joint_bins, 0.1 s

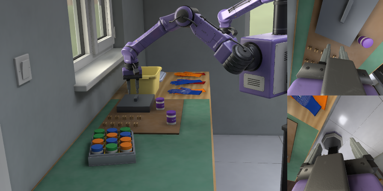R joints 156 0 15 94 14 -74 38, 513 -151 241, 0 0 -100, 0 -100 0, 94. L joints 133 12 -22 77 34 -62 -46, 576 441 127, 10 -6 -99, -49 -87 0, 30. Torso joints 709. Base. Camera -914 1364 604, 80 -53 -28, -56 -83 -5

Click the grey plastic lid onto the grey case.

128 128 128 128 128 128 128 255 117 127 135 111 129 121 130 82 128 128 128 128
